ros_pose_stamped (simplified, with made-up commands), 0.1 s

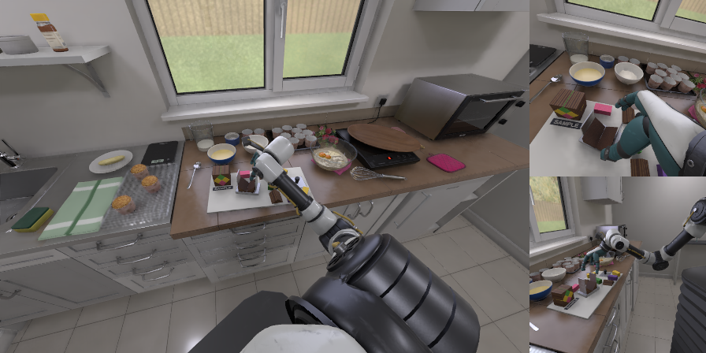R 509 -376 1043, 29 32 -90, 73 -68 0, 84, tips 15 -4 124, 24 94 127, 6 97 125, -10 41 65, -22 39 59. Base. Head -40 43. Camera 57 -58 1527, 55 -47 -69, -64 -77 0
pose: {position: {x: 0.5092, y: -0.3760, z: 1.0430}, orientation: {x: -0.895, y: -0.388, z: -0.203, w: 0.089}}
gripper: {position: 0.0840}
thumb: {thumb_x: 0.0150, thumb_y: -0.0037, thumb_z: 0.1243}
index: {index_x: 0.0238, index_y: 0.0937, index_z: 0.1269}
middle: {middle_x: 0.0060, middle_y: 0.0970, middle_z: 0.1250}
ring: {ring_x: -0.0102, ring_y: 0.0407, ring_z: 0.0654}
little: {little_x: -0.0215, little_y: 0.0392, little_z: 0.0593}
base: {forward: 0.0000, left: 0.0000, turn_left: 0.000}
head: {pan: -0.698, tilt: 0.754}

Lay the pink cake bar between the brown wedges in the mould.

pose: {position: {x: 0.5195, y: -0.3778, z: 1.0433}, orientation: {x: -0.867, y: -0.457, z: -0.178, w: 0.091}}
gripper: {position: 0.0702}
thumb: {thumb_x: 0.0150, thumb_y: 0.0042, thumb_z: 0.1243}
index: {index_x: 0.0240, index_y: 0.0908, index_z: 0.1250}
middle: {middle_x: 0.0060, middle_y: 0.0889, middle_z: 0.1250}
ring: {ring_x: -0.0103, ring_y: 0.0408, ring_z: 0.0653}
little: {little_x: -0.0208, little_y: 0.0393, little_z: 0.0585}
base: {forward: 0.0000, left: 0.0002, turn_left: 0.000}
